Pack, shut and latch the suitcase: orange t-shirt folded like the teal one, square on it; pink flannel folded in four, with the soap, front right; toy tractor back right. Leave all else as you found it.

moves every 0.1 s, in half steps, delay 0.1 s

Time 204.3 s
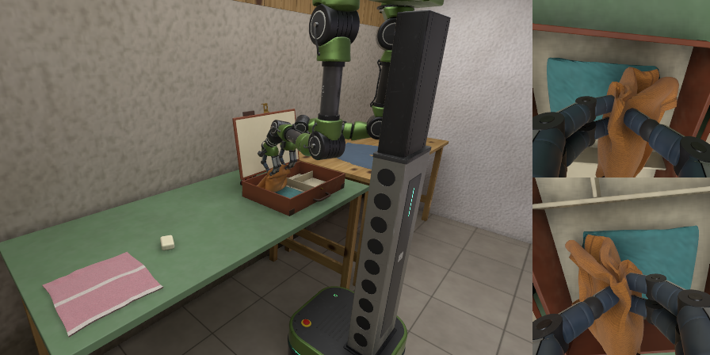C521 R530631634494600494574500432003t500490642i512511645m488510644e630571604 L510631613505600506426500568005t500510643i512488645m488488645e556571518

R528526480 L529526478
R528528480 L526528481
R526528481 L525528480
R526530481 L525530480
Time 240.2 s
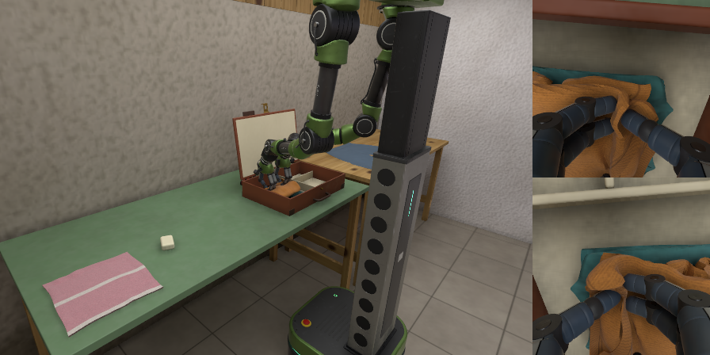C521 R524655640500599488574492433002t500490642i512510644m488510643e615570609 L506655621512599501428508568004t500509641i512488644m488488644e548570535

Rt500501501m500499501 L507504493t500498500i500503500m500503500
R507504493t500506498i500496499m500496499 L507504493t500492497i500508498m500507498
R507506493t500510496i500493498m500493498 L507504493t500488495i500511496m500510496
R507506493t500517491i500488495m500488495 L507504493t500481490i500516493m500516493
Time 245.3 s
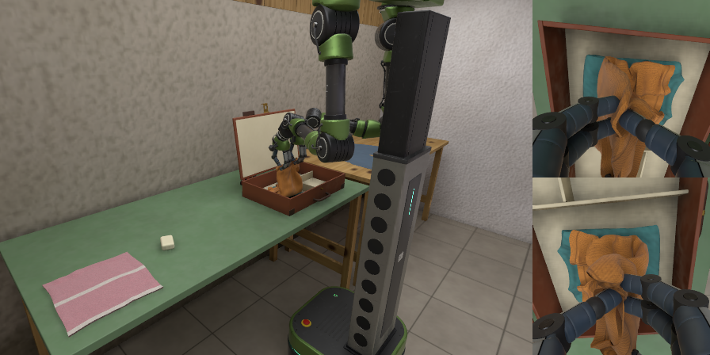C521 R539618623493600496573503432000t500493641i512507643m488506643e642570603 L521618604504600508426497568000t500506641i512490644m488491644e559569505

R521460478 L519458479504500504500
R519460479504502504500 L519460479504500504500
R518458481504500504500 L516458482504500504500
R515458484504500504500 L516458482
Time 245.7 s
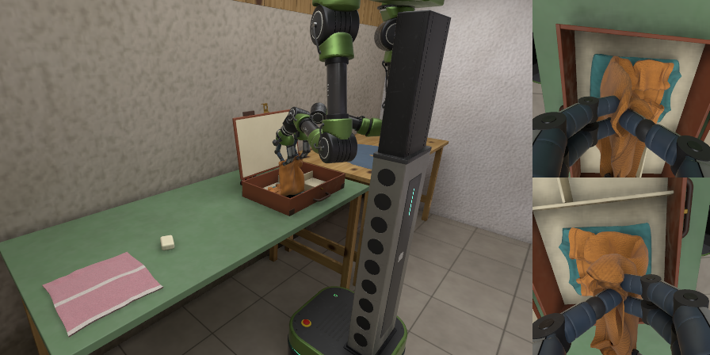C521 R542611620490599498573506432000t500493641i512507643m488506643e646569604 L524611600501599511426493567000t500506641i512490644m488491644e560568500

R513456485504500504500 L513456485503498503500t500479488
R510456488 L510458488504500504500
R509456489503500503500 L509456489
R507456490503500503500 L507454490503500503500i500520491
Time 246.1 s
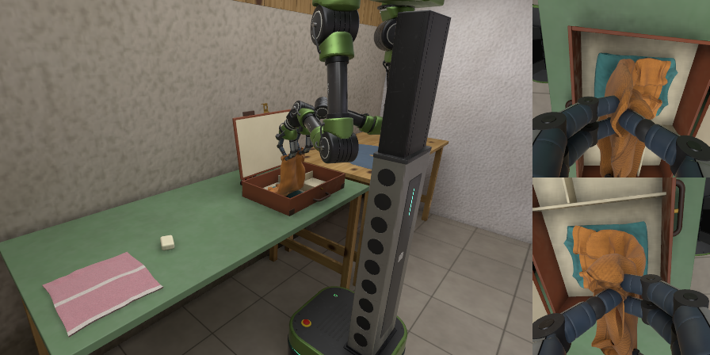C521 R544603618488599500573509432000t500493641i512507643m488506643e648569605 L526604598499599513426490567000t500506641i512490644m488491644e560567497

R506454492503500503500 L507454490503500503500m500519491
R507452493503500503500 L507454493503500503500
R507452493503500503500 L507454493503500503500i500520490
R506456495503500503500 L504456496t500479487
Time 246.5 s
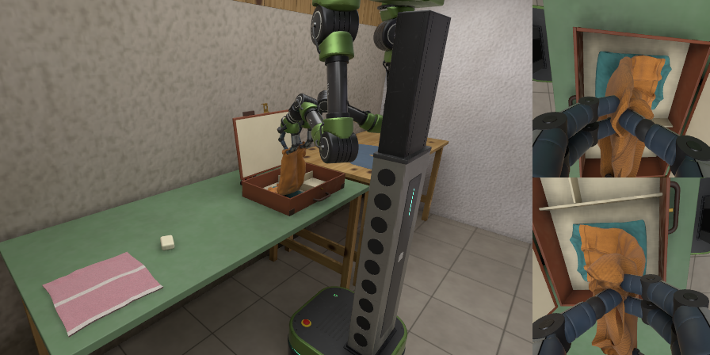C521 R545595617486599502572512432000t500493641i512507643m488506643e648569605 L527596597497599515427488567000t500506641i512490645m488491645e559567496

R503462494 L503460494503498503500
R502470496501500501500 L503470497
R501480499 L503480497
R500488500 L501488499
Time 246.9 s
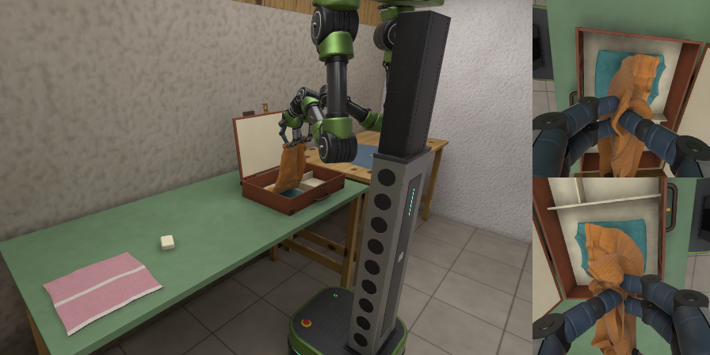C521 R545590616485599503572513432000t500493641i512507643m488506643e647569606 L527590596496599516426486566000t500506641i512490645m488491645e559567497

hold
hold
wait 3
R504502496 L503502497
R507506493 L506506495
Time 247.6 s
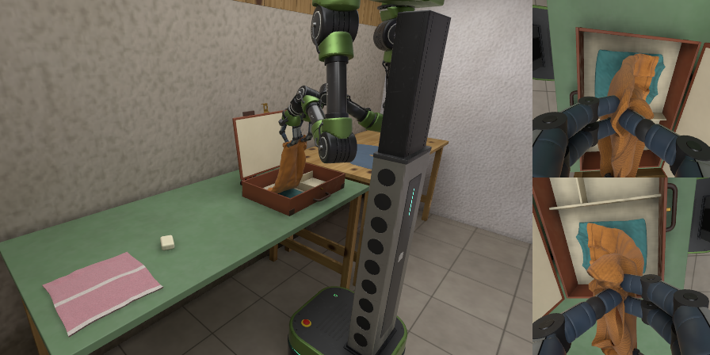C521 R545589616485599503572513432000t500493641i512507643m488506643e646569606 L527589596496599516426486566000t500506641i512490645m488491645e559567497

R515512489499500499500 L513512488497502497500
R520516484497500497500 L518516484496502496500
R525522480493500496500 L522522480495502494500
R526528478493500496500 L526528478495502494500
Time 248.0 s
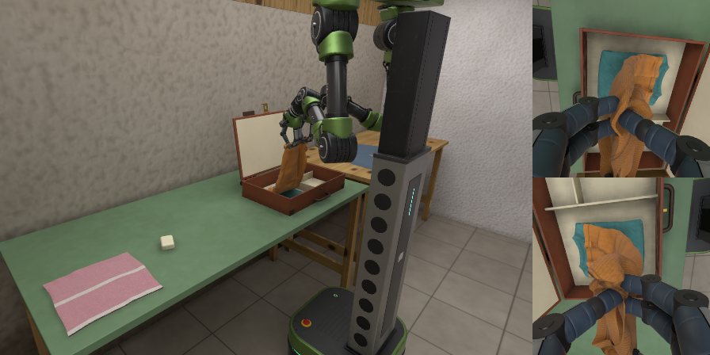C521 R548591614486599502572512432000t500493641i512507643m488506643e649569606 L529592595498599514426489567000t500506641i512490645m488491645e559566494

R526532478492500494500 L526532478495502494500
R525534480495500494500 L525534480495500494500
R522536482493500493500 L520536481493500493500
R519538485493500493500 L518538484492500491500
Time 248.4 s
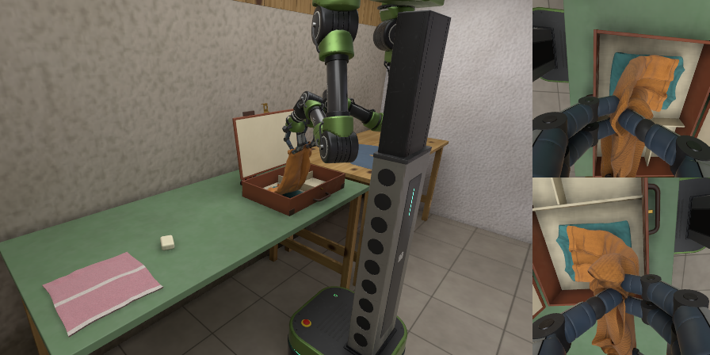C521 R552597611489599498573507432000t500493641i512507643m488506643e653567607 L534597591501599511427493568000t500506641i512490645m488491645e558565490

R517540486492498491500 L516540485492502491500
R516542488492498491500 L515540486492502491500
R515540489492500491500 L513540488493502493500m500519490
R510536490493500493500 L512536492493500493500
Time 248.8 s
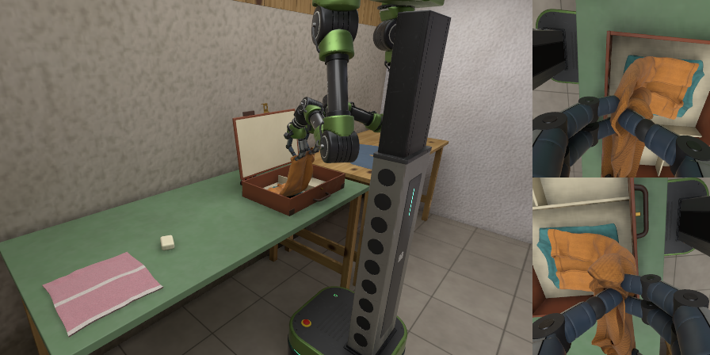C521 R555604608494600493573500432000t500493641i512507643m488506643e655567607 L536604588506600506427501568000t500506641i512490645m488491645e559564489

R507528493 L507528493
R504518496497500497500 L504518496497500497500
R503510497 L503510497
hold
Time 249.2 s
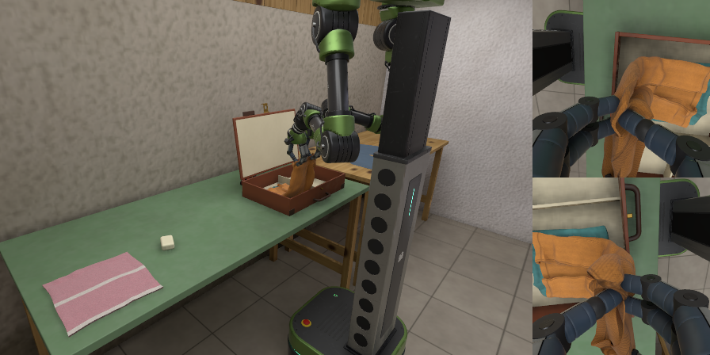C521 R556609607497600491573496432000t500493641i512507643m488506643e655567607 L538609587509600503427505568000t500506641i512490645m488491645e559564489

hold
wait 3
R500502503 L499502501
R497504506 L497504503
R493510510 L491510508
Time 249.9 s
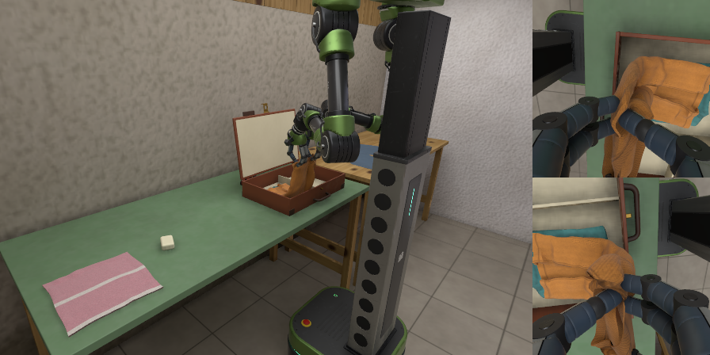C521 R556610607498600491573495432000t500493641i512507643m488506643e655567607 L538610587509600503427505568000t500506641i512490645m488491645e559564489

R487516512500498500500 L487516512
R481522518 L482520516499500499500
R478524520 L478522520
R476522525 L475524523
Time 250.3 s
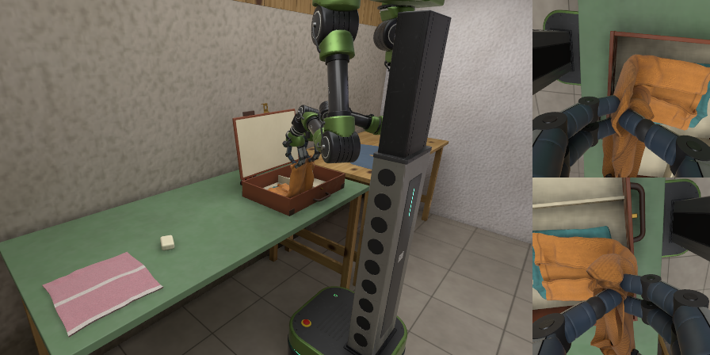C521 R553613610498600491574495433000t500493641i512507643m488506643e653568605 L535613590510599503427506568000t500506641i512490645m488491645e560565493

R475522523499500501500 L475522523
R474520525 L475520523
R474518525 L474518525
R472516526 L472518526
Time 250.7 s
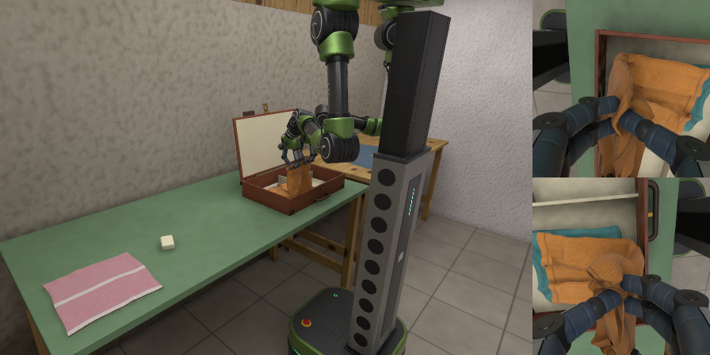C521 R549617614498599490574495433000t500493641i512507643m488506643e648569604 L531616594510599502427506568000t500506641i512490645m488491645e560567498

R472518526 L472518526
R471518524 L471518524
R472518523 L471518524
R472520523500500500500 L472520523
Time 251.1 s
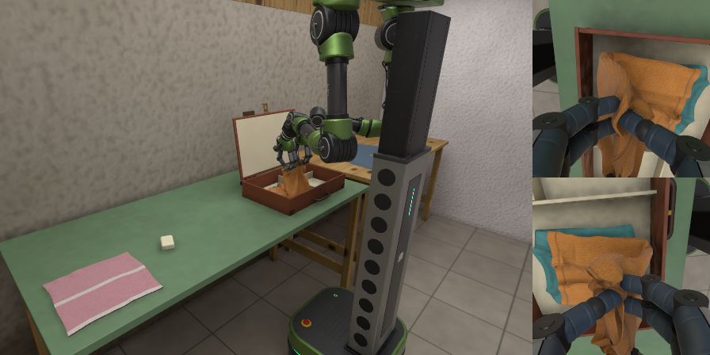C521 R544620618498599489574495433000t500493641i512507643m488506643e643570603 L525620599510599502427506568000t500506641i512490645m488491645e560569504

R475520523 L475520523
R475522523 L475522523500500500500
R475522523500500500500 L475522523
R475524523 L477524522
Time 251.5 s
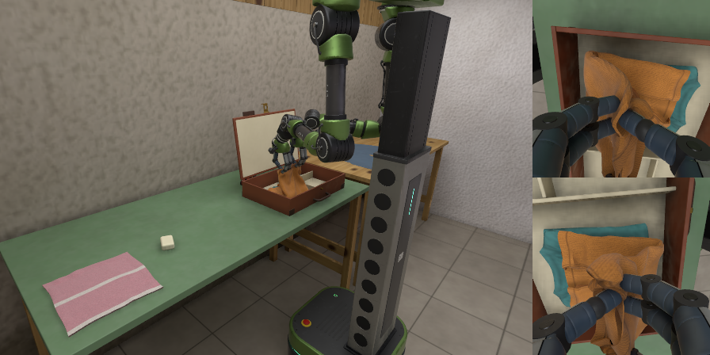C521 R539624623498599489574494433000t500493641i512507643m488506643e638570603 L521624603510599502427506568000t500506641i512490645m488491645e559570510

R477524522499500499500 L477524522500500500500
R477526522 L477526522499500499500
R477526519 L478526520
R478528518 L477528519
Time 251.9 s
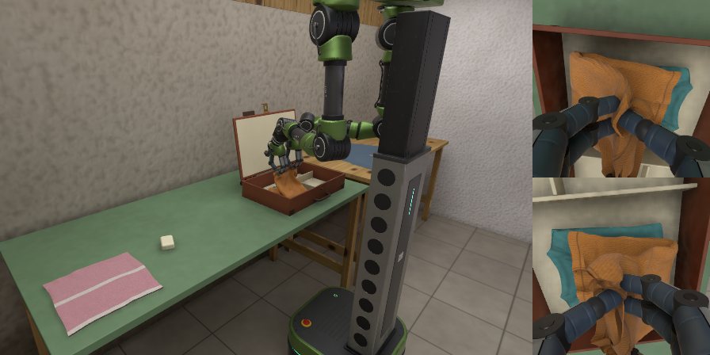C521 R534628627499599488574493433000t500493641i512507644m488506643e632571604 L516628607511599501427507568000t500506641i512490645m488491645e557570516

R478528518500500500500 L478528518500500500500
R480530519499500499500 L478530518499500499500
R480530519 L480530519
R480530519499500499500 L481532518499500499500
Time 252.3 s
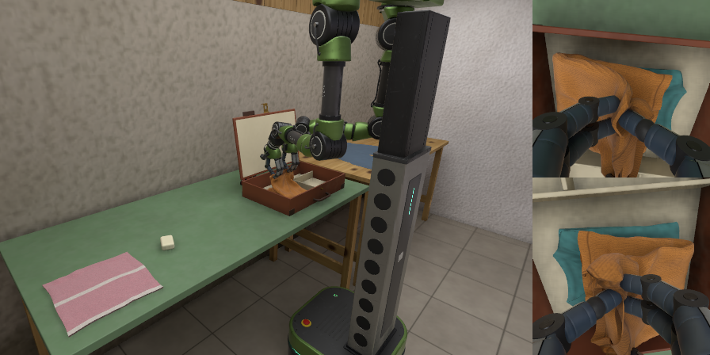C521 R530633630500599488574492433000t500493641i512507644m488506643e627571605 L512634610512599501427508568000t500506641i512490645m488491645e555571521

R481532518499498499500 L481532518499500499500
R482532516 L482532516499502499500
R483534514499500499500 L482532516499502499500
R484534515499500499500 L485534514499500499500
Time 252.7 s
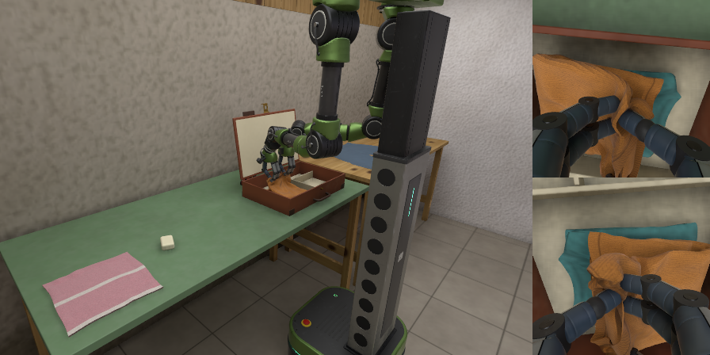C521 R527639633501599487574490434000t500493641i512507644m488506643e621571607 L509639614513599500428510568000t500506641i512490645m488491645e552571526

R485534514499500499500 L485536511497500497500
R487534512497500497500 L485536511
R488536511497500497500 L488536511497500497500
R490534510497500497500 L490534510
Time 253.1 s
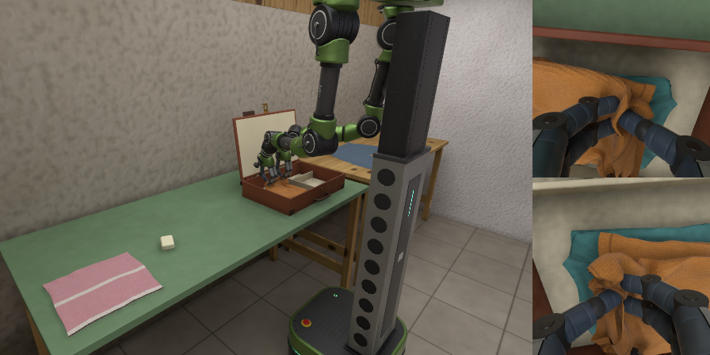C521 R524646636503599485574488434000t500493641i512507644m488506643e616570608 L506646616515599498428512568000t500506641i512490645m488491645e550571531

R493532507 L493532507499500499500
R496522504499500499500 L496522504499500499500
R499516501 L499516501
hold
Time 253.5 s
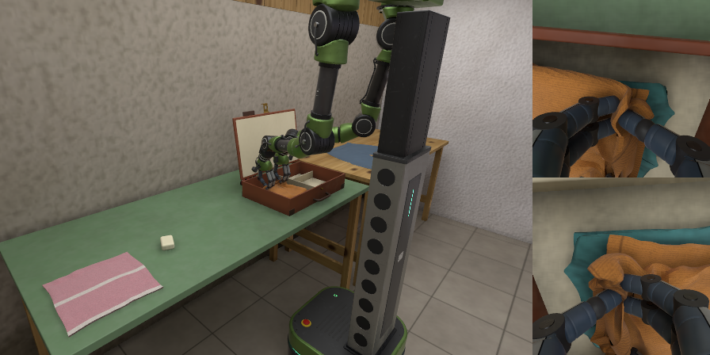C521 R522651637504599484574486434000t500493641i512507644m488506643e612569610 L504651617516599497428514568000t500506641i512490645m488491645e548570534

R500502500 L500502500
hold
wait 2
R501496499 L501496499
R504490499 L503490497
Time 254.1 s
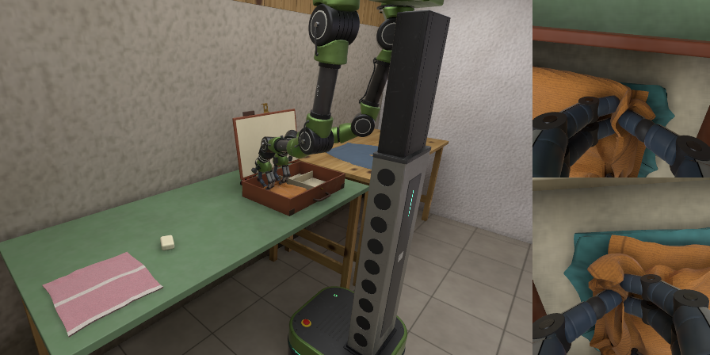C521 R522652637504599484574486434000t500493641i512507644m488506643e612569610 L504652617516599497428514568000t500506641i512490645m488491645e548570534

R507478496501500501500 L506478495501500501500
R510466493503500503500 L510468493503500503500
R515458489 L513460491
R516452488503500503500 L515456486503500503500
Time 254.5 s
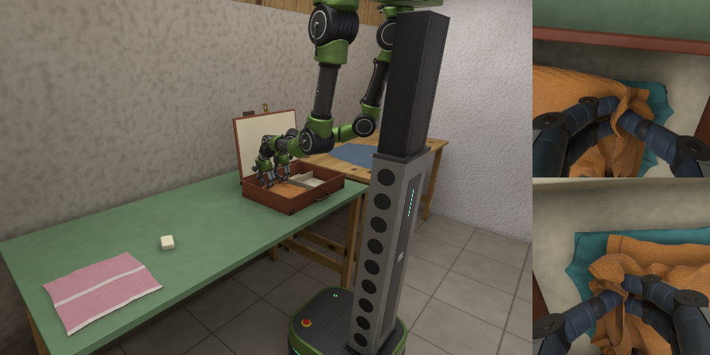C521 R523648637503599485574487434000t500493641i512507644m488506643e616570609 L505648617515599498428513568000t500506641i512490645m488491645e549571531

R517450486504502504500 L516452485504500504500
R519450485 L516452485
R519452485503500503500 L519454485503500503500
R520452484504500502500 L520456484503500503500
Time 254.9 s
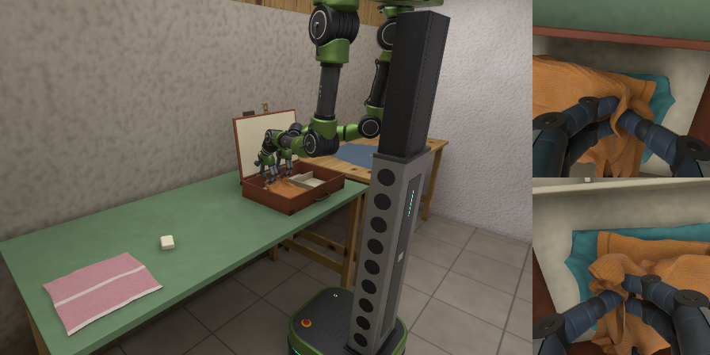C521 R526639634501599487574490433000t500493641i512507644m488506643e622571607 L507640615513599500428510568000t500506641i512490645m488491645e552571526

R522454482504500502500 L520456481503500503500
R523456481504500502500 L522458480504500502500
R525456477503500500500 L523458478
R528456477503500500500 L528460477503500500500
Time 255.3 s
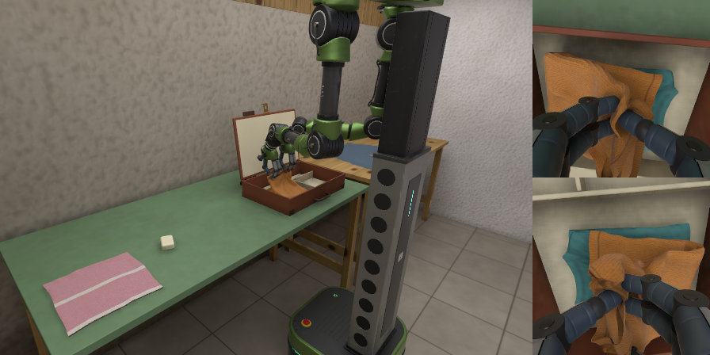C521 R529632632500599489574493433000t500493641i512507644m488506643e627571605 L511633612512599502428507568000t500506641i512490645m488491645e555571520

R528456477503500500500 L528460477503500500500
R529458476503500500500 L529462476503500500500
R526458475503500500500 L529462476504500502500
R529460476504500502500 L529462476
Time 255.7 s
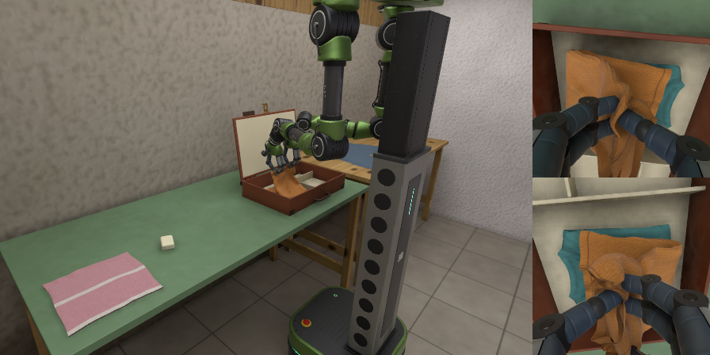C521 R534624628500600491574494433000t500493641i512507644m488506643e633571604 L516626608511599504427506569000t500506641i512490645m488491645e558570514

R528458477 L528462477503500500500
R529458476503502500500 L528460477503500500500
R526456478503502500500 L528460477504498502500
R528456480504500502500 L526458478
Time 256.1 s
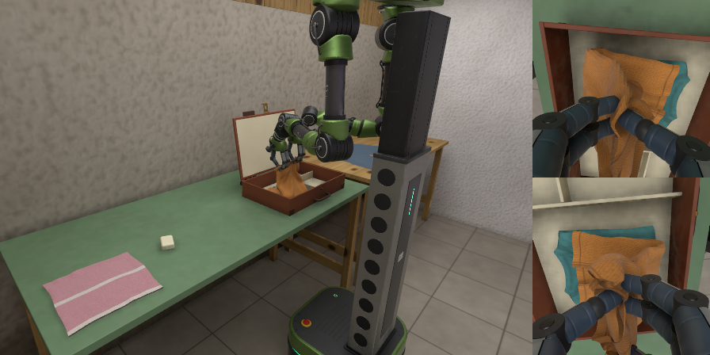C521 R539617624499600493574496432000t500493641i512507644m488506643e638570604 L520619604511599506427504569000t500506641i512490645m488491645e560569508

R526454481504500502500 L525458480504500502500
R526452481504500502500 L526456481504500502500
R526452481504500502500 L526456481504500502500
R526452481506500503500 L526454481503500503500
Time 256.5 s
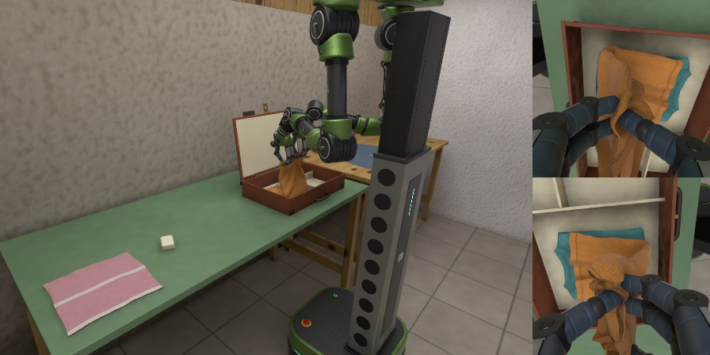C521 R543609620498600496573499432000t500493641i512507644m488506643e642570604 L525612601509599509427501568000t500506641i512490645m488491645e561568502

R528454483 L526456484504500504500
R527454485503500503500 L527458485
R527456488503500503500 L527460488504498502500
R527460491 L529460490504498502500
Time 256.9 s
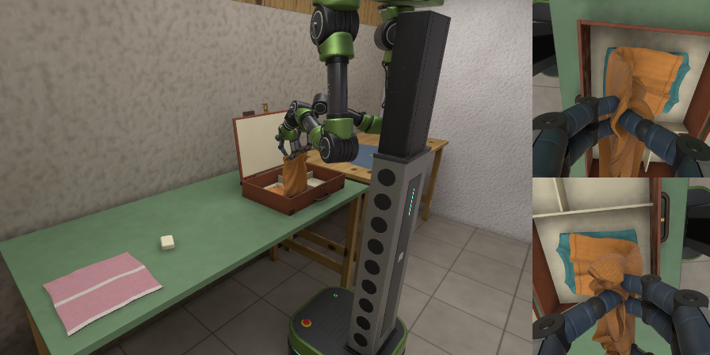C521 R547601618496600498573502432000t500493641i512507644m488506643e646569604 L529604598507599511427498568000t500506641i512490645m488491645e560567498

R530466497503500500500 L530464497
R531470504 L530470502
R527478505 L525480507
R520486506 L518486505
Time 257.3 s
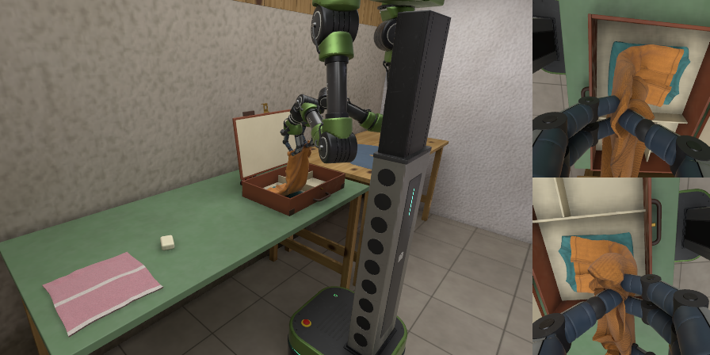C521 R552595618495600500573504432000t500493641i512507644m488506643e650568604 L534598598506599513426496568000t500506641i512490645m488491645e558567497

L511492503
hold
hold
hold
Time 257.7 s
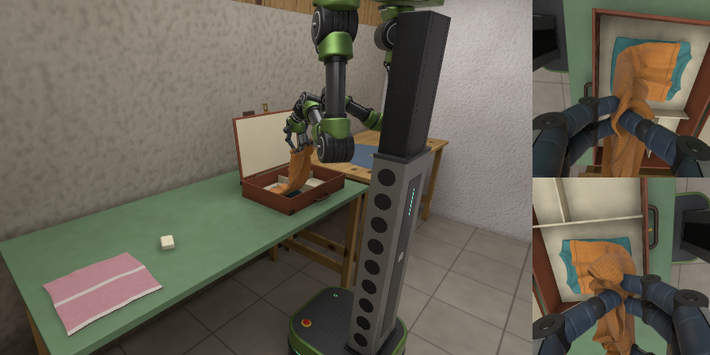C521 R554594618495600500573503432000t500493641i512507644m488506643e650568604 L535597598506599513426496568000t500506641i512490645m488491645e557567498

hold
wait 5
R504502496 L504504496
R509506492499500501500 L507508493499500499500
R515514486 L512514486497500500500
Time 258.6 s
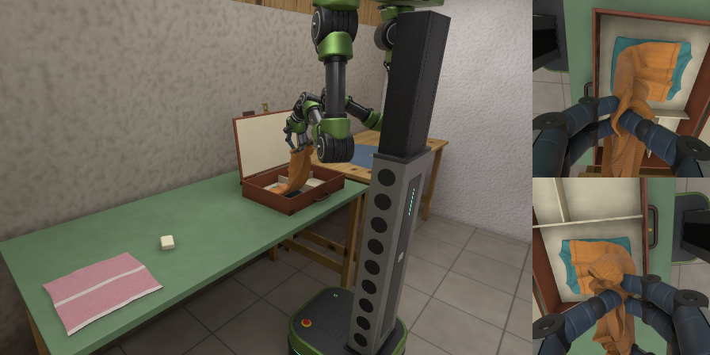C521 R554594618495600500573503432000t500493641i512507644m488506643e651568604 L536598598507599512426497568000t500506641i512490645m488491645e557567497

R519520482496500501500 L518520481497500500500
R521528478494500500500 L521526478494502500500
R518532478494500500500 L521532478
R516534479494500500500 L516534482494500500500
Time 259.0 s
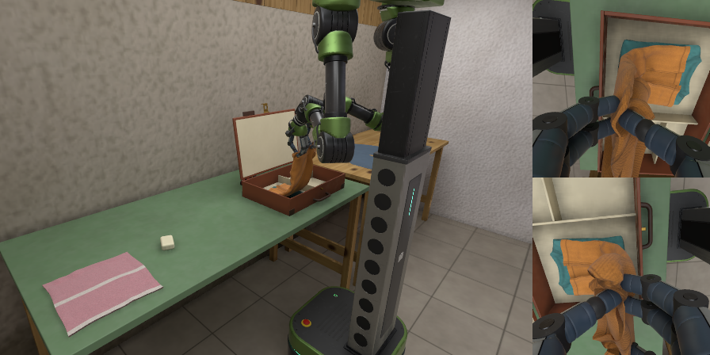C521 R557599614495600497573502432000t500493641i512507644m488506643e656567605 L539602595507599510427499568000t500506641i512490645m488491645e556566494

R510534485494500500500 L512534483494500500500
R509536489493500501500 L508534488493500498500
R504536493494500500500 L503534492
R499536499494500500500 L499534499496500498500
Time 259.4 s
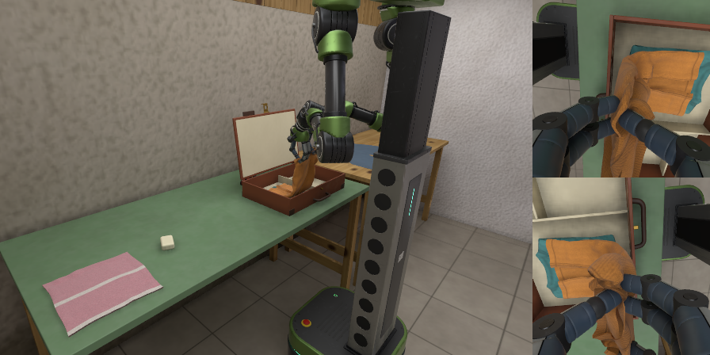C521 R559605612495600493573499432000t500493641i512507644m488506643e659566605 L540608592508600506427501568000t500506641i512490645m488491645e556565492

R490536504496500498500 L493536501496500498500
R483534511494500497500 L486536508497502497500
R478532515 L480534513497502497500
R477530519497500497500 L477530516497500497500
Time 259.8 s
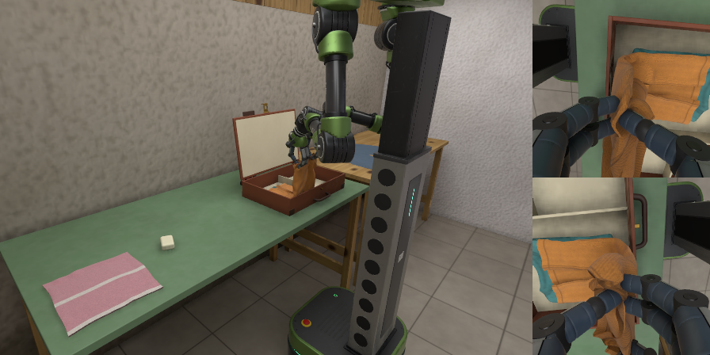C521 R556611614497599490573496432000t500493641i512507644m488506643e656567604 L538615593509600504427504569000t500506641i512490645m488491645e557566494

R477528519 L477526519
R474522522 L475522520499500499500
R474520522 L475520520
R471516524500500500500 L472516523
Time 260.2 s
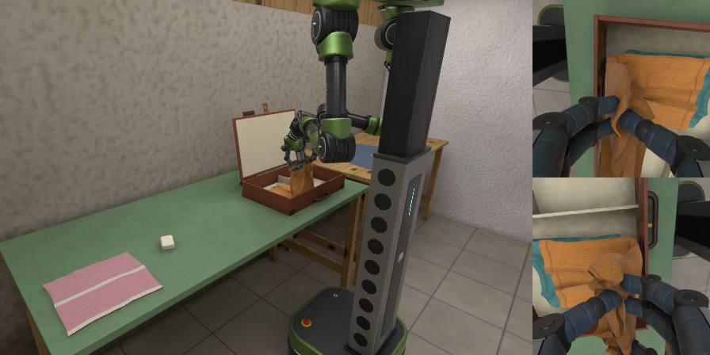C521 R552616617498599490573495432000t500493641i512507644m488506643e652568603 L534619597510599503427506568000t500506641i512490645m488491645e558567499

R471516524 L472514523
R471516527 L471514524
R471516527 L472514526
R472516526 L472516523
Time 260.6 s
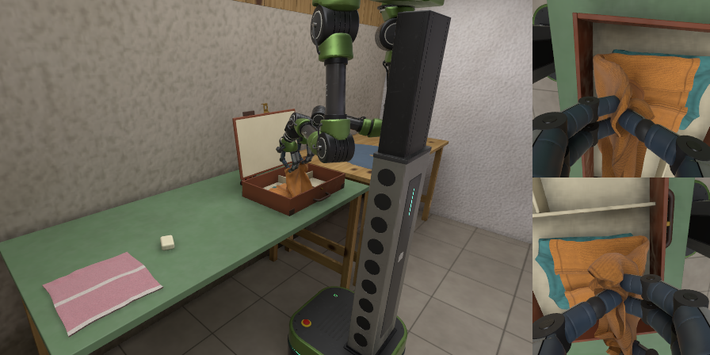C521 R546619622498599490573494432000t500493641i512507644m488506643e646569602 L529622601511599503427506568000t500506641i512490645m488491645e558569505

R472518523 L475516523
R474520522500500500500 L475518520500500500500
R474520522 L475520520
R474522522 L475522520
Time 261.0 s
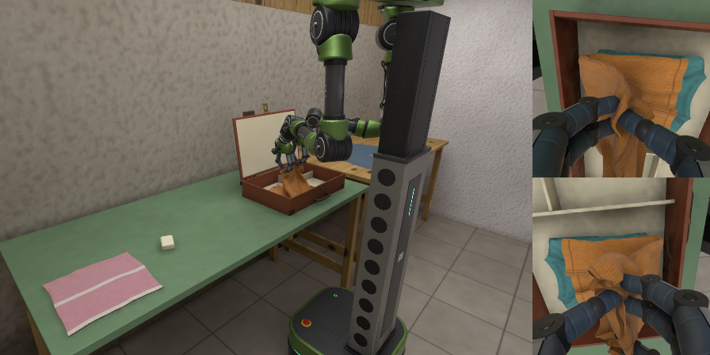C521 R541622626498599489573494432000t500493641i512507644m488506643e640570602 L524625605511599502427506568000t500506641i512490645m488491645e558570510

R475524523500500500500 L475522520500500500500
R475524523 L477524519
R477524522499500499500 L480524519499500499500
R477526519 L480524519
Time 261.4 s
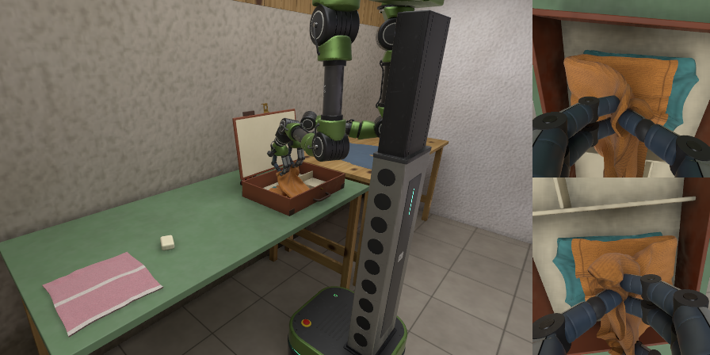C521 R537627630499599489573493432000t500493641i512507644m488506643e634571603 L520629609511599502427507568000t500506641i512490645m488491645e556570515

R477526519 L480524519
R478528518 L480526516
R478528520499500499500 L480526516499500499500
R480528519 L481526518
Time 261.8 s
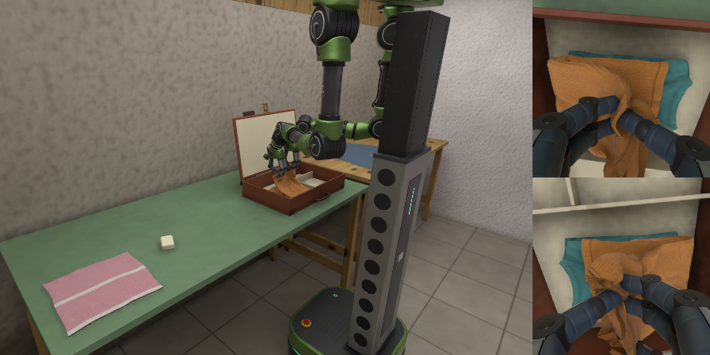C521 R533632634500599488573492433000t500493641i512507644m488506643e629571605 L516634612512599501428508568000t500506641i512490645m488491645e555571520

R480528519499500499500 L481528518499500499500
R481530518 L481528518
R481532518499500499500 L481530515499500499500
R482534516 L484530515
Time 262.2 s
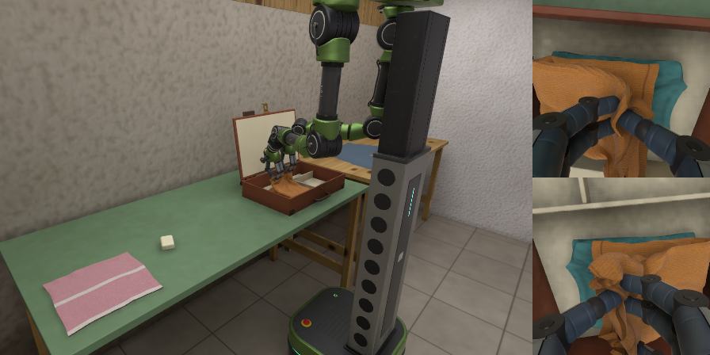C521 R529637637501599487573491433000t500493641i512507644m488506643e623571606 L512639616513599500428509568000t500506641i512490645m488491645e553571525

R483534514499500499500 L485530514499500499500
R484534512499500499500 L485530514499500499500
R487534512499500499500 L485532511497500497500
R488536511499500499500 L487532509
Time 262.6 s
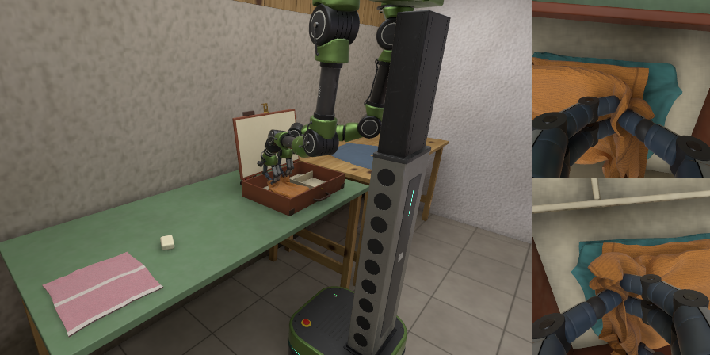C521 R526644640502599486573489433000t500493641i512507644m488506643e618570608 L510645618515599499428511568000t500506641i512490645m488491645e550571530

R490538510497500497500 L488534508497502497500
R491536508 L491530508
R493530507497500497500 L493528507499500499500
R494522505 L496520504499500499500
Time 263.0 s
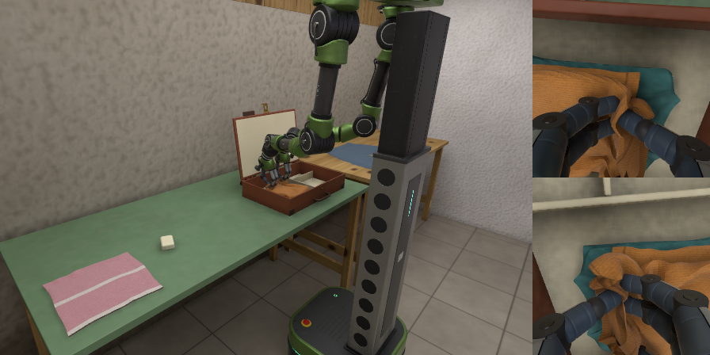C521 R524650641504599484573487433000t500493641i512507644m488506643e613570610 L508651620516599497428514569000t500506641i512490645m488491645e548570534

R497514503 L497514503
R500508500
hold
hold
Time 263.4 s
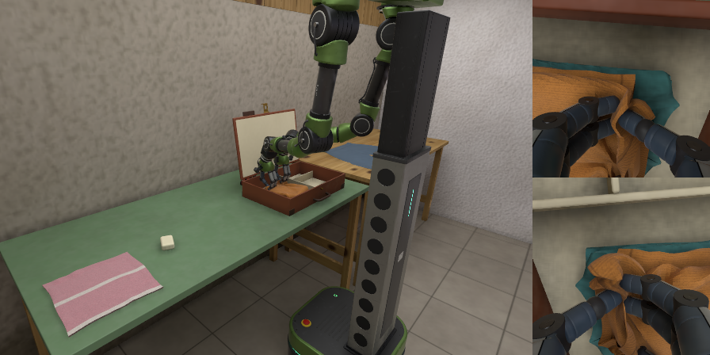C521 R523652642504599484573486433000t500493641i512507644m488506643e612569611 L507652620517599497429514568000t500506641i512490645m488491645e547570536

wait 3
Rt500520489i500485493m500485493 Lt500481489i500518491m500517491
Rt500518490i500486493m500486493 Lt500483491i500517493m500516493
R500498500t500513494i500490496m500490496 L501500499t500485492i500515493m500514493
Rt500508497i500494498m500494498 Lt500494498i500508497m500507497
Rt500507497i500495498m500495498 L500500500t500506503i500498501m500497501
R500500500501500501500t500501500i500499500m500501500 L500500500501500501500t500510504i500495501m500494502
R499500501t500492503i500508502m500509502 L499500501503500503500t500514504i500491501m500491502
R499500501503500503500t500489503i500510502m500511502 L499500501t500512503i500492501m500491502
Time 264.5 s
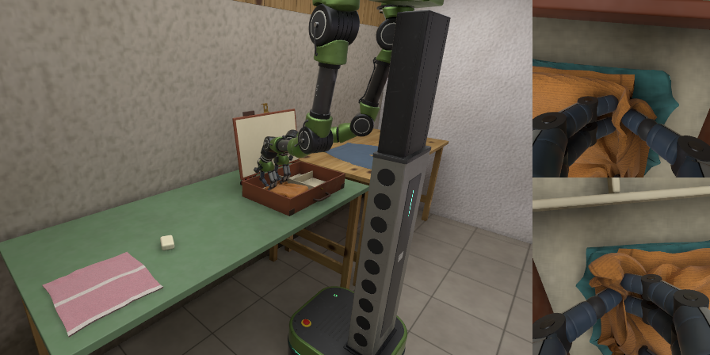C521 R523652642504599484573487433000t500492642i512508645m488508644e612569611 L507652621516599497428514569008t500513644i512487646m488488646e547570536

R497498503504500504500t500487503i500513502m500512502 L497500503504500504500t500512501i500493500m500490500
R496498504i500508501m500508501 L497498503503498506500t500504500i500497500m500491500
R496498504504500504500t500493500i500506500m500506500 L496498504503498506500t500502499i500496500m500491500
R494498505504500504500m500504500 L494498505504500504500m500493500
